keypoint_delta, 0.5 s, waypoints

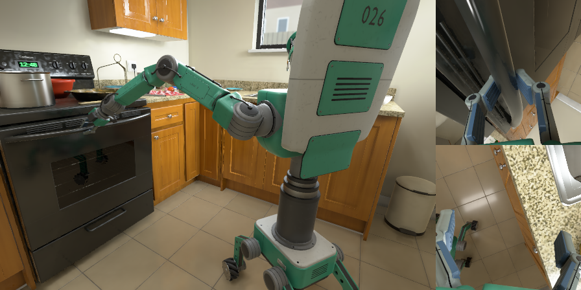R 554 70 1470, -14 94 31, 91 0 43, 116. L -638 286 1041, -78 61 10, 55 76 -35, 19. Base. Camera 1105, 1 32 95, 100 -2 0

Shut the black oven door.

R502500500498499500498501500 L463489525493492505503504499 B500500500
